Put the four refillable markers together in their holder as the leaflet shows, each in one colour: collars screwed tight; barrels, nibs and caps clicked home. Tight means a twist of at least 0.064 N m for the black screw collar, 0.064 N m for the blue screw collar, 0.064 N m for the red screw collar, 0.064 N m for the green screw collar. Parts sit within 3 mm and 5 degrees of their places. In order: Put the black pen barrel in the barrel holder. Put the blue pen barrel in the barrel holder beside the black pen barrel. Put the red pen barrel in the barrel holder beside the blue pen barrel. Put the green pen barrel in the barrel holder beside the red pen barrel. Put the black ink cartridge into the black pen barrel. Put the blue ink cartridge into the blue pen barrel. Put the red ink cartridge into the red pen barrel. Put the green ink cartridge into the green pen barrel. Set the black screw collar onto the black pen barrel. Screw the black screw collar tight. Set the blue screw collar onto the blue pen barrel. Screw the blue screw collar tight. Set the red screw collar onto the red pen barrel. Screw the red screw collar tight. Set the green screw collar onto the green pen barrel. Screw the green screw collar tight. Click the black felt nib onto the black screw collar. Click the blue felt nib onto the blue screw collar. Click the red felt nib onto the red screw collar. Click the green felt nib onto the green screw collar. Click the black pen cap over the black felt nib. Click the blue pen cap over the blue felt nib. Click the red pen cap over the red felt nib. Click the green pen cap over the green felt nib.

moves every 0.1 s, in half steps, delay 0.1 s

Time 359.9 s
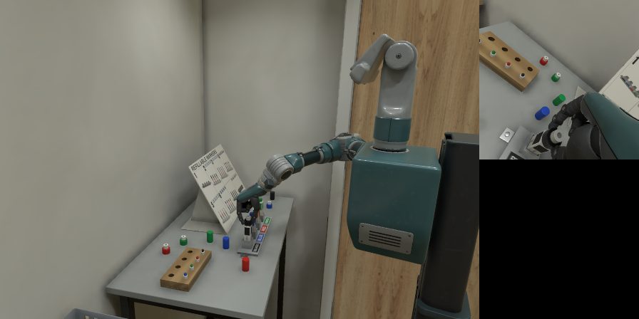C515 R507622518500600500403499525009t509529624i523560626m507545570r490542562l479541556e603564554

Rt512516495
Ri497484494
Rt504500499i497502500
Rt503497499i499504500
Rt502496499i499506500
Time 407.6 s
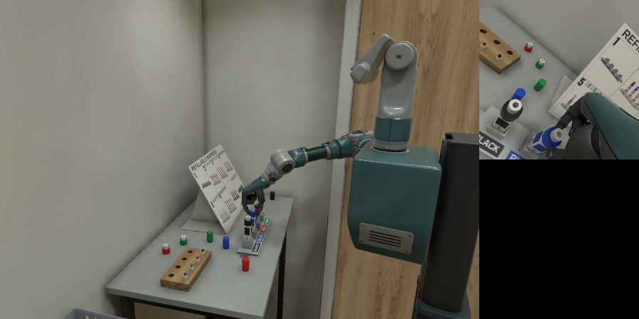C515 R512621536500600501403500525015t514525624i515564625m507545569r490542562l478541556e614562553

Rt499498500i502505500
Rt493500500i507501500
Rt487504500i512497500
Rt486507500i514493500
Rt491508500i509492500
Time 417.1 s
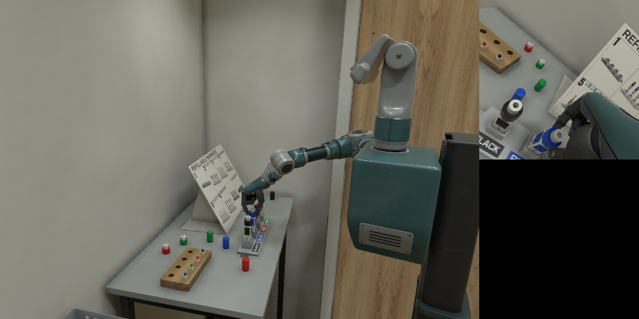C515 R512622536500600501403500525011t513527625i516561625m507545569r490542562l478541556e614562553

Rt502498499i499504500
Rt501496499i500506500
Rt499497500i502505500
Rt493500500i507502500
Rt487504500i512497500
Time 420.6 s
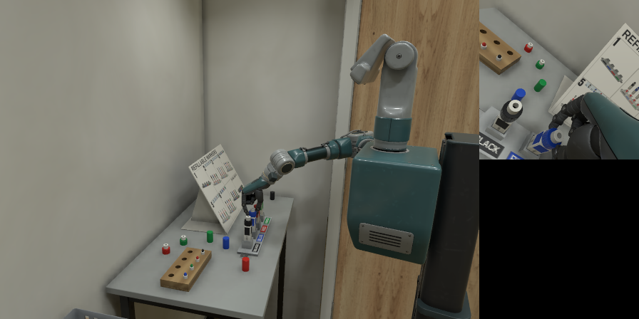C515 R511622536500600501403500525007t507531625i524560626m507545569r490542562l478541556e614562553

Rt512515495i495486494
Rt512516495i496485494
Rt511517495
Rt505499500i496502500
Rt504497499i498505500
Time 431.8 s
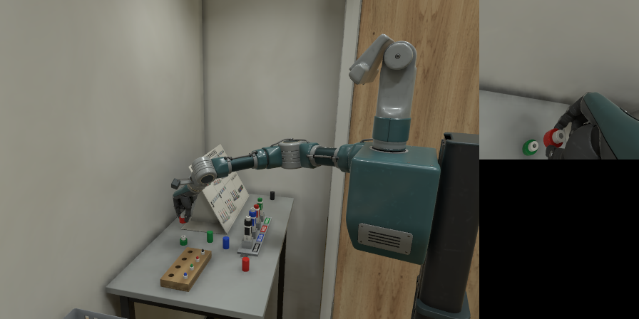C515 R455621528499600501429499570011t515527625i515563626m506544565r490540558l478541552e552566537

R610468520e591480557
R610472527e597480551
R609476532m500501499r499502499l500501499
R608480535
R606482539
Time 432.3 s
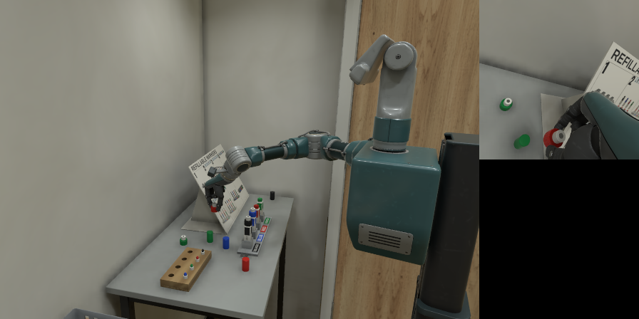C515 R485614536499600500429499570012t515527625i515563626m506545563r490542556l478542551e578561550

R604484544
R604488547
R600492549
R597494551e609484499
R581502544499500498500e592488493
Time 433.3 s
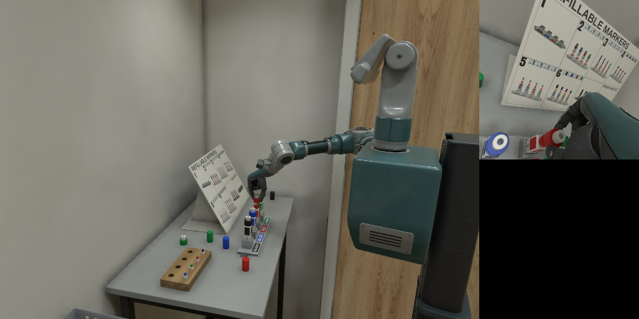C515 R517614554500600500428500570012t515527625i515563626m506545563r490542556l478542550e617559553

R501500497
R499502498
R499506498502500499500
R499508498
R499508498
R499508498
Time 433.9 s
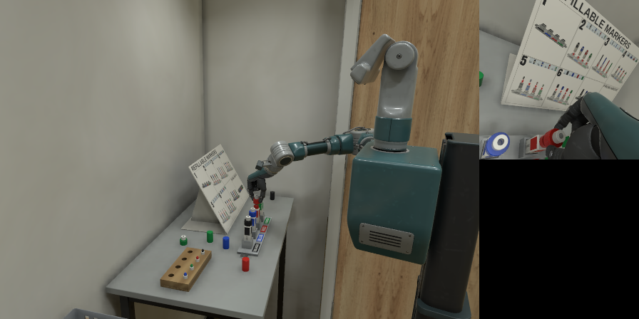C515 R517616554501600501428500570012t515527625i515563626m506545563r490542556l478542550e616559553

R501508497
R502508496
R502508496
R501510497
R501510497
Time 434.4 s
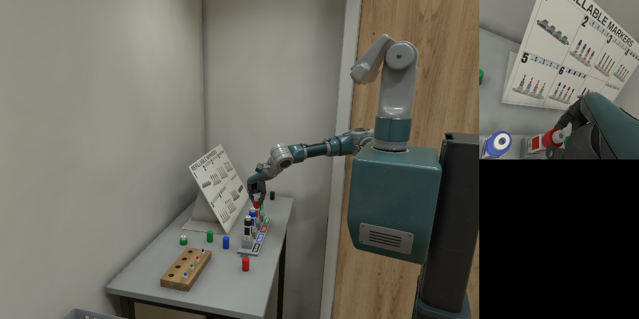C515 R517618554501600501428500570012t515527625i515562626m506545563r490542556l478542550e616560553

R500510496
R501508497
R501504497
hold
hold
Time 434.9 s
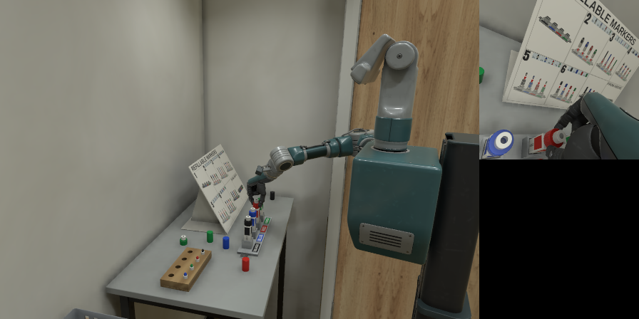C515 R516620554500600501428500570012t515527625i515562626m506545563r490542556l478542550e615560553

Rt501509498i501492498m500500501r500500501l500500501
Rt500496500i500504500m500500502r500499502
Rt498496500i502505500m500500503r500499503l500499502
Rt493498500i507503500m500500503l501499502
Rt487502500i512498500r500500502
Rt486506500i514493500m500500502l501500501
Rt491508500i509492500r500500501l500500501
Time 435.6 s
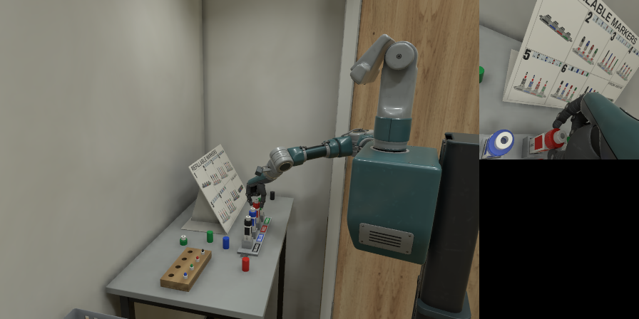C515 R516621554501600501428500570015t505525625i525565626m506545567r490541559l478541553e615560553

Rt500511500i501490499m500500502r500500501l500500501
Rt509514499i493486496r500500501
Rt513515498i491484494r500500501
Rt514510499i492487495l500500501
Ri493488495r500500501
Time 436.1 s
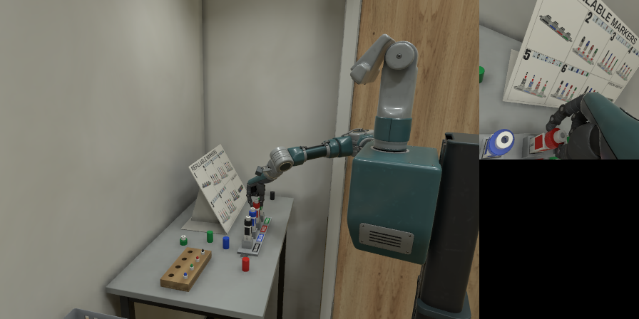C515 R517621554501600501428500570002t502534625i529557626m506545569r490541561l478541554e615560553

Rt514510498i493487495
Rt514513497i493487494m500500501
Rt514514496i493486494
Rt512516495i493485494
Rt511517494
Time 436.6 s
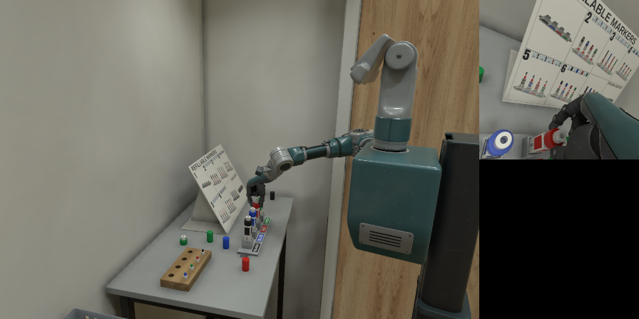C515 R517620554501600501428500570010t510528626i523561626m506545570r490542561l478541555e616560553

Rt510518494i497484494
Rt508519494i499483494
Rt502500499i497502499
Rt500497499i497505499
Rt499496499
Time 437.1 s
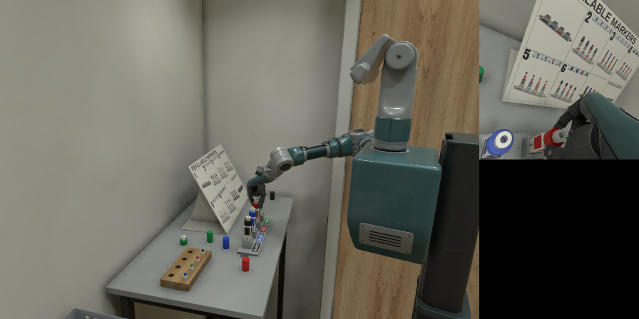C515 R517621554501600501428500570015t516525625i515564626m506545570r490542561l478541555e616560553

Rt495498500i503503500
Rt488501500i510499500
Rt484506500i515495500
Rt486508500i513492500
Rt495509500i505491500
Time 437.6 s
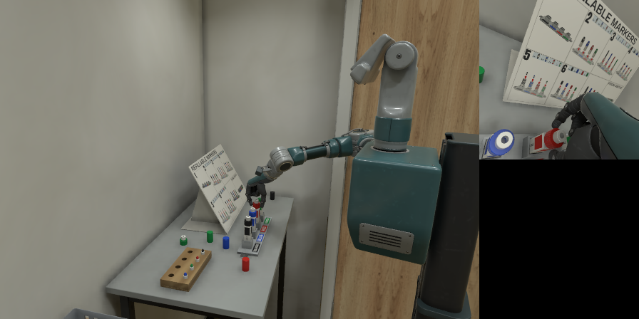C515 R516620554501600501428500570013t502526625i528564626m506545570r490542561l478541555e615560553

Rt506513500i497488498
Rt512516498i491484495
Rt515510499i492487495
hold
Rt514510498
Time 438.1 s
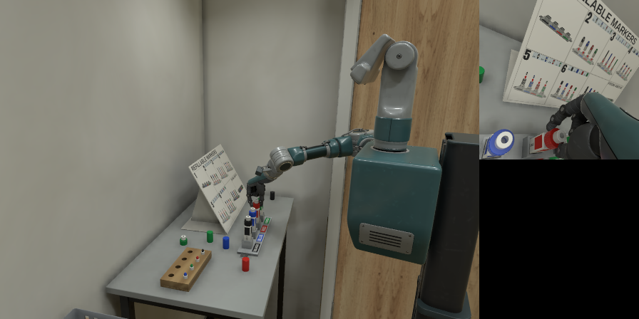C515 R517620554500600501428500570005t504532625i528558626m506545570r490542561l478541555e616560553

Rt513512497i493487494
Rt513513496
Rt513514495i493486493
Rt512516495i494485494
Ri495484494
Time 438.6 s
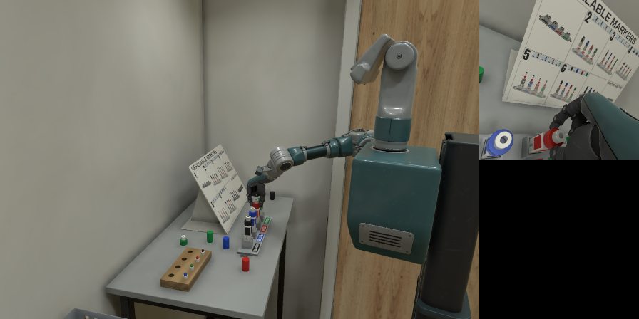C515 R517621554501600501428500570010t510528625i522561626m506545570r490542561l478541555e616560553

Rt509519494
Rt503500499i498501500
Rt501498499i499503500
Rt500496500i499505500
Rt498497500i502503500
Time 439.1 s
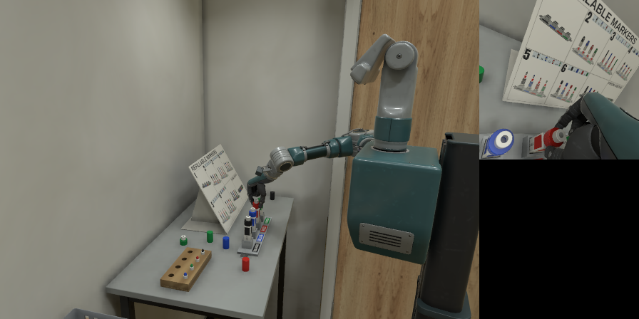C515 R516621554501600501428500570016t516524625i515565626m507545570r490542561l478541555e615560553

Rt492499500i508501500
R502500499t485504500i513496500
Rt484508500i514493500
Rt491509499i508492499
Rt502512499i500489498
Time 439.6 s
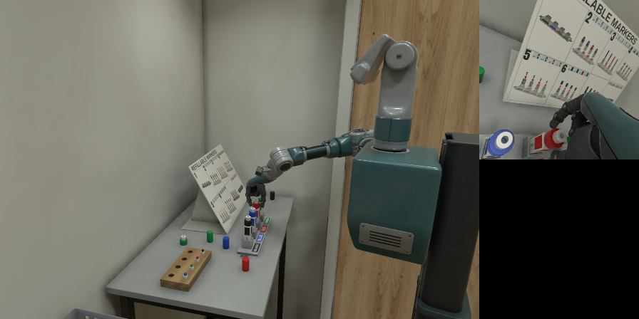C515 R516621554501600501428500570011t500527625i530562626m506545570r490542561l478541555e615560553

Rt511515499i493485496
Rt513515498i491484495
Rt514509499i492487495
Ri493487495
Rt514510498i493487494
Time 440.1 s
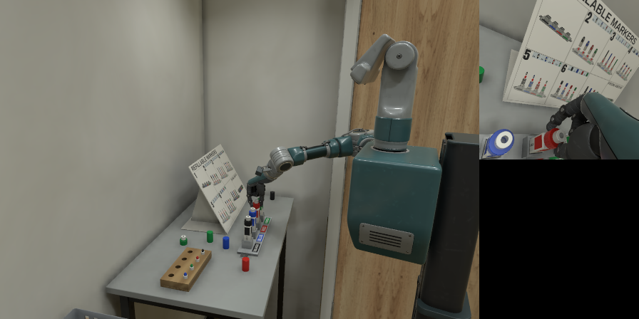C515 R517621554500600501428500570005t504532625i528558626m506545570r490542561l478541555e616560553

Rt513512497
Rt513514495i493486493
Rt513516495i494485494
Rt512517494i494484493
Ri497484494
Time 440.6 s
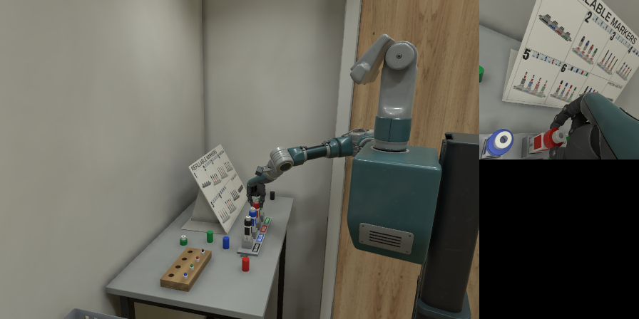C515 R517621554501600501428500570011t511527625i520561626m506545570r490542561l478541555e616560553

Rt508519494i499483494
Rt502499499i499502500
Rt501496500i499505500
Rt499496500
Rt494498500i505503500
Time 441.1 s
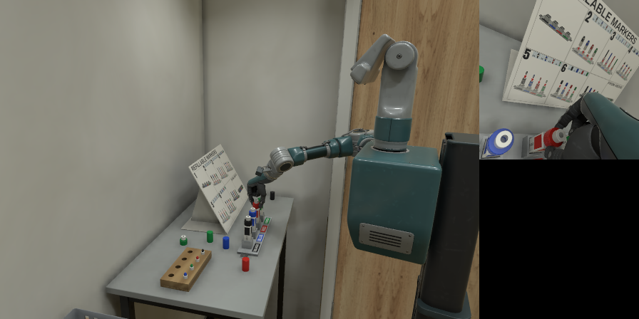C515 R517621554501600501428500570017t516523625i515566626m507545570r490542561l478541555e615560553

Rt487502500i511498500
Rt484507500i515494500
Rt488509500i511492500
Rt497510500i503491499
Rt507513499i495487497
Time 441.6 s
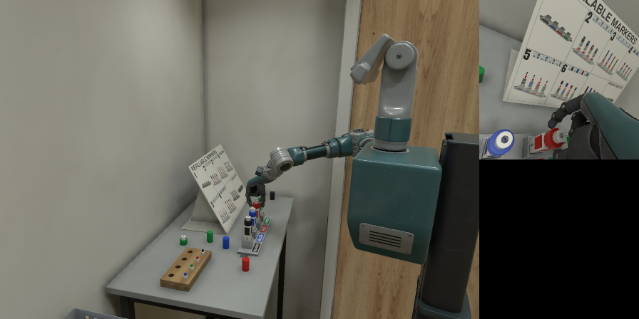C515 R517621554501600501428500570006t499531625i531559626m506545570r490542561l478541555e615560553

Rt513516498i492484495
Rt515510499i493487496
Rt514509499i493487495
Rt514509498i492487494
R500500496t513511497i492486494
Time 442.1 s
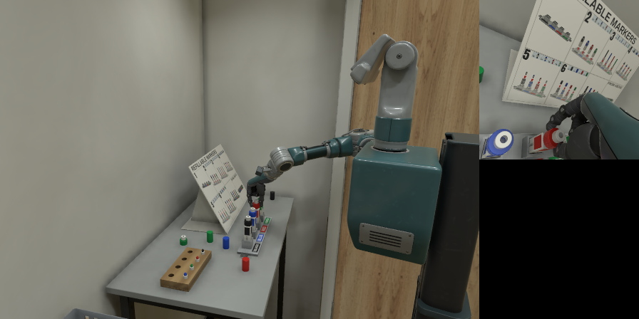C515 R517621554500600501428500570005t505531625i528558626m506545570r490542561l478541555e616560553

Rt513513496i492486493
Rt513515495i493486493
Ri494485493
Rt511518494i496484494
hold
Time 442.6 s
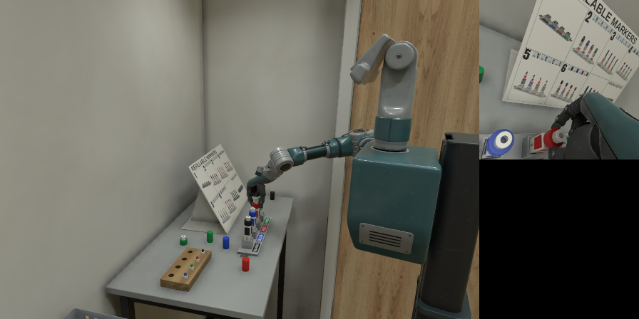C515 R517621554501600501428500570012t513527625i517562626m506545570r490542561l478541555e616560553

Rt503500499i499501500
Rt501497499i500504500
Rt500496500i499505500
Rt497498500i502503500
Rt490500500i508500500
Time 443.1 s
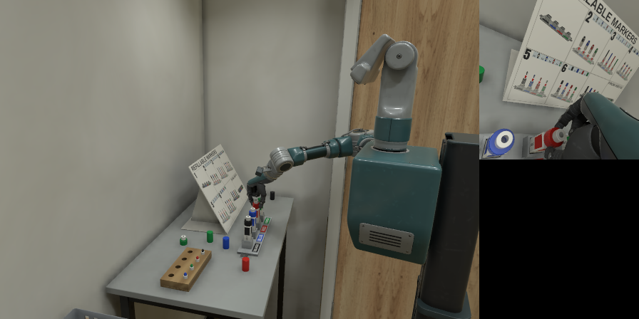C515 R516621554501600501428500570018t515523625i515567626m507545570r490542561l478541555e615560553

Rt485505500i514495500
Rt485508500i514492500
Rt493509500i507492500
Rt503512499i498489498
Rt512515498i492485495
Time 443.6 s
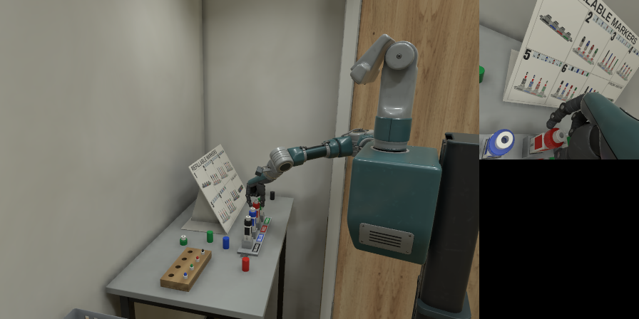C515 R516621554501600501428500570004t500533625i530558626m506545570r490542561l478541555e615560553

Rt512515498i491484494
Rt514509499i493487495
Ri493487495
Rt514510497
Rt514512496i493486493
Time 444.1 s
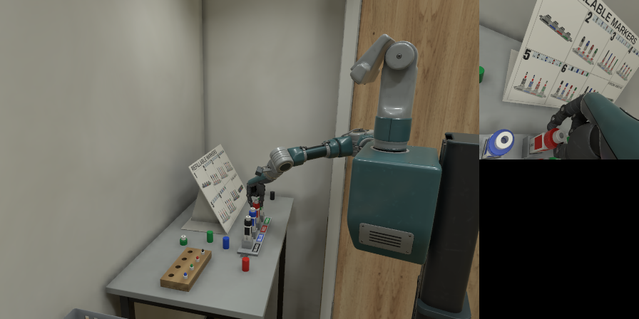C515 R516621554500600501428500570006t504531625i527559626m506545570r490542561l478541555e616560553

Rt514514495
Rt513516495i494485493
Ri495484494
Rt510519494
Ri500484494
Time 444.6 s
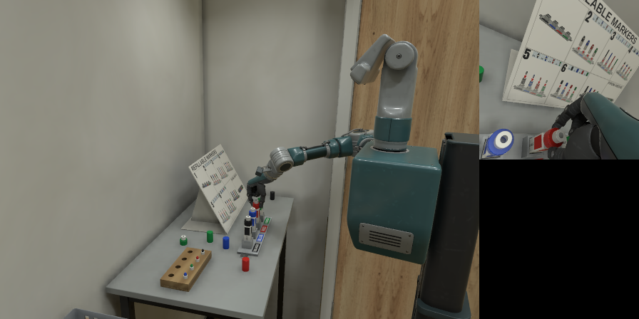C515 R517621554501600501428500570012t515527625i515562626m506545570r490542561l478541555e616560553

Rt501498499i499503500
Rt500495500i499505500
Rt498496500i501504500
Rt492498500i506502500
Rt486503500i512498500
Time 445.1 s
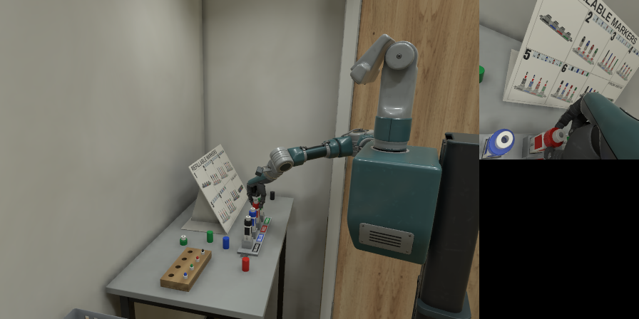C515 R516621554501600501428500570018t514523625i517566626m506545570r490542561l478541555e615560553

Rt484507500i514494500
Rt489509500i510492500
Rt500511500i502490499
R501500497t509514498i494486496
Rt513516497i491483494
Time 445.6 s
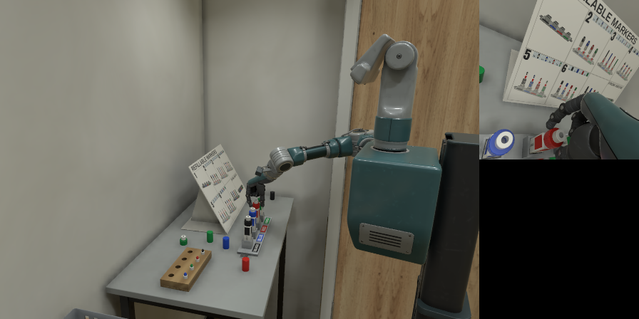C515 R516621554501600501428500570004t500533625i530558626m506545570r490542561l478541555e615560553

Rt514509499i493487495
Rt514509499i493487495
Rt514510498
Rt514512497i493487494
Rt514513496i493486494
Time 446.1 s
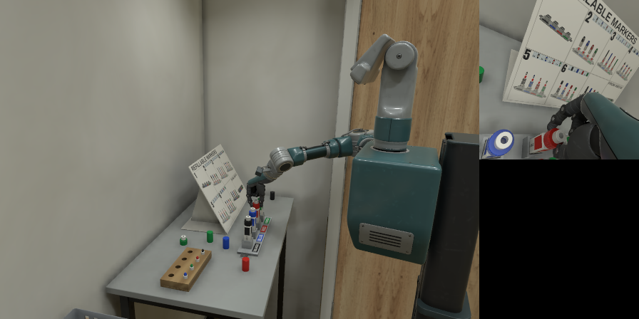C515 R516621554500600501428500570006t504531625i527558626m506545570r490542561l478541555e615560553

Rt514515495i493486493
Rt513516495i494485494
Rt511518495i496484494
Rt510519494
Rt503499499i498502500
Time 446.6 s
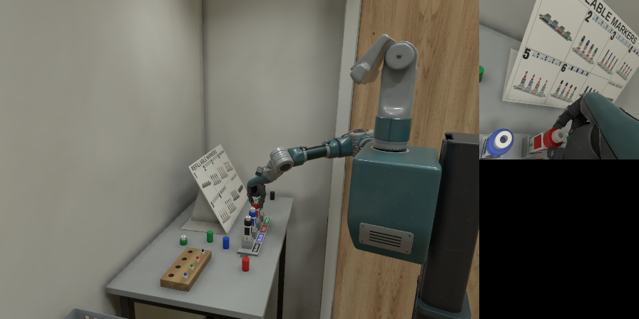C515 R517621554501600501429500570011t514527625i516562626m506545570r490542561l478541555e616560553

Rt501496499i499505500
Rt500496500
Rt496498500i504503500
Rt489501500i510499500
Rt484506500i515495500
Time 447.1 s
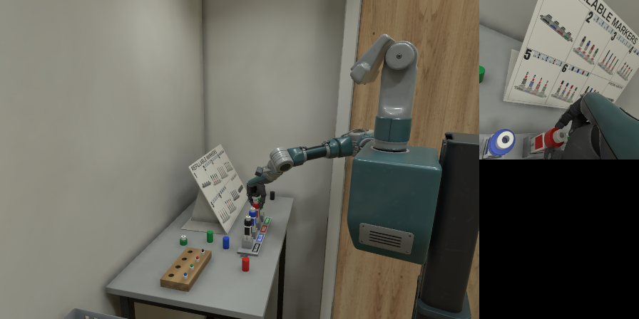C515 R516621554501600501428500570018t514523625i517567626m506545570r490542561l478541555e615560553

Rt486508500i513492500
Rt495510500i505491499
Rt505513499i496488497
Rt512515498i491484495
Rt515510499i492487496
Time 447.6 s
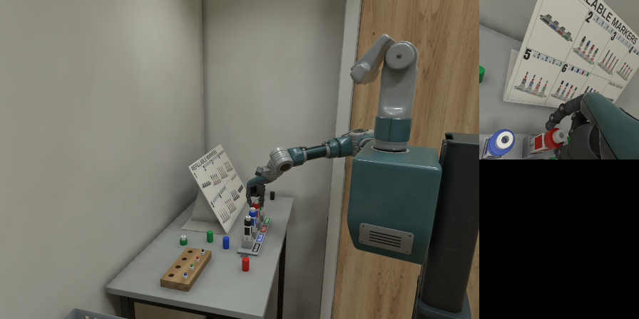C515 R516621554501600501428500570002t501534625i529557626m506545570r490542561l478541555e615560553

hold
Rt514510498i493487494
Rt513512497
Rt513513496i493486493
Rt513514495i493485493
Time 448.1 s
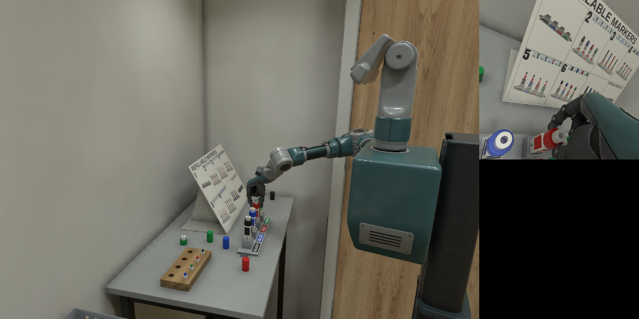C515 R516621554500600501428500570007t506530625i526559626m506545570r490542561l478541555e616560553

Rt513516495
Ri496484494
Rt510518494
Rt503500499i497501500
Rt502498499i499503500
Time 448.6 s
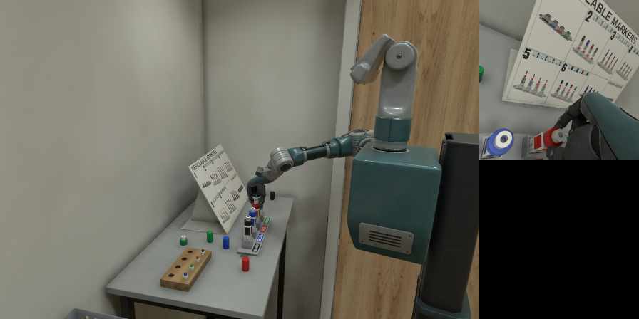C515 R517621554501600501429500570012t516526625i515562626m506545570r490542561l478541555e616560553

Rt501496500i500505500
Rt498497500i501503500
Rt491499500i507501500
Rt485504500i513497500
Rt485508500i515493500
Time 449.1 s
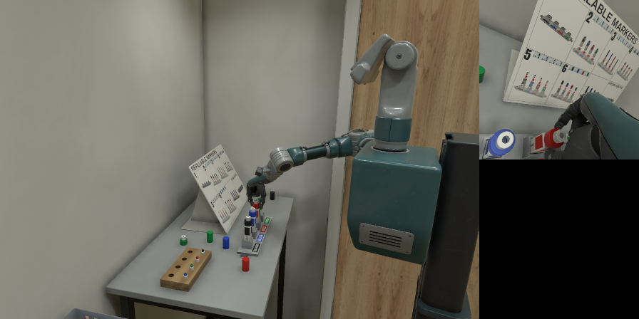C515 R516621554501600501428500570018t510523625i519566626m506545570r490542561l478541555e615560553

Rt491509500i509492500
Rt502511499i500489498
Rt510515499i492485496
Rt513515498i491484494
Rt514509499i493487495
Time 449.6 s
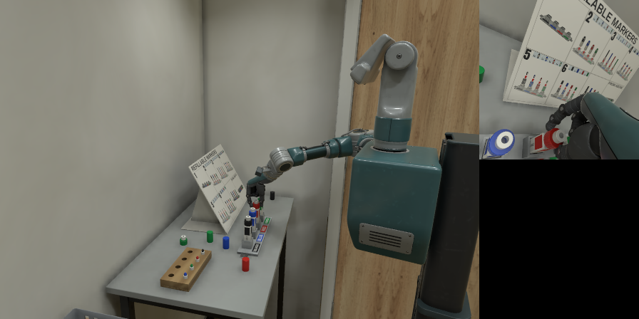C515 R516621554501600501428500570002t501534625i529557626m506545570r490542561l478541555e615560553

Ri493488495
Rt514510498
Rt514512497i492487494
Rt514514495
Rt513515495i494485493
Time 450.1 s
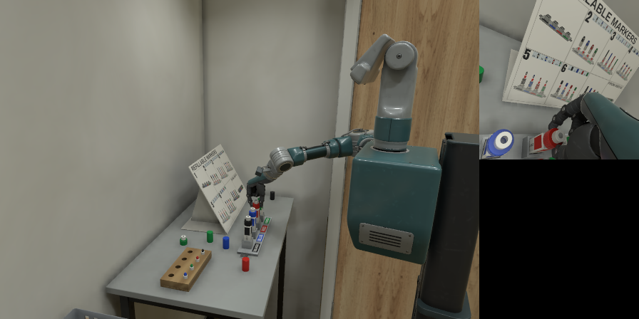C515 R517621554500600501428500570009t508529625i522561626m506545570r490542561l478541555e616560553

Rt512517494
Ri497483494
Ri500483494
R500498496t502499499i498502500
Rt501496500i500505500
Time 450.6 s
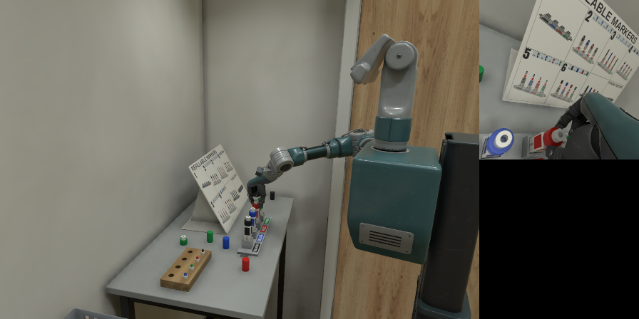C515 R517621554501600501429500570012t516527625i515562626m506545570r490542561l478541555e616560553

Rt500496500
Rt495498500i505502500
Rt487502500i511498500
Rt484506500i515494500
Rt487508500i511492500
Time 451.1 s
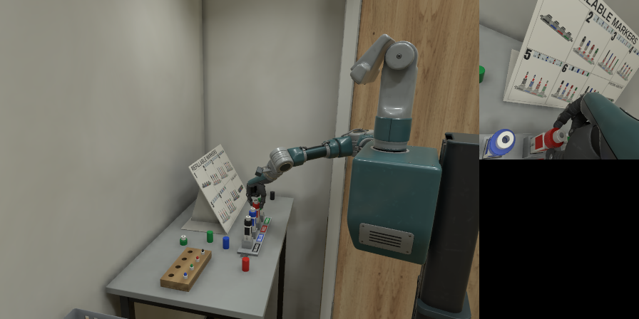C515 R516621554501600501428500570016t507524625i523565626m506545570r490542561l478541555e615560553

Rt497510500i503491499
Rt507514499i495487497
Rt513516498i491484495
Rt514509499i492487496
Rt514509499i493487495
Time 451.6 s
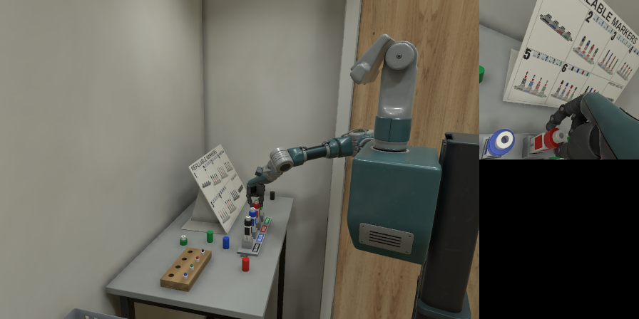C515 R516621554500600501428500570002t501534625i529557626m506545570r490542561l478541555e615560553

Rt514510498
Rt513512497i493486494
Rt514513496i493486493
Rt513514495i493485493
Rt512516494i495484493
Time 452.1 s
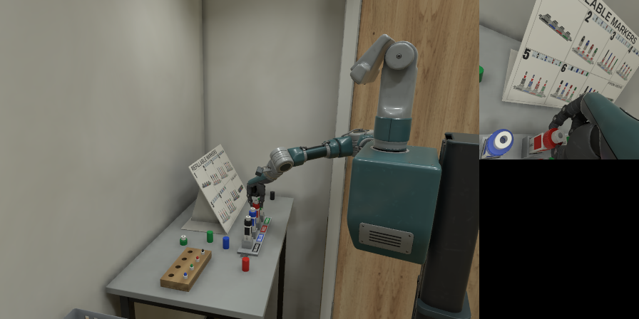C515 R517621554500600501429500570010t509529625i522561626m506545570r490542561l478541555e616560553

Rt511517494
Rt510518494i499483494
Rt503500500i498501500
Rt502497500i499504500
Rt501496500i499505500
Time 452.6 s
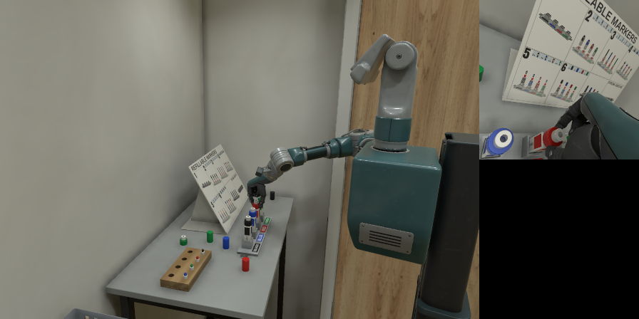C515 R517621554501600501428500570014t515525625i515564626m506545570r490542561l478541555e616561553

Rt497497500i502503500
R501500497t490500500i509500500
R502500499t484505500i514496500
Rt485508500i514493500
Rt493509499i507492499
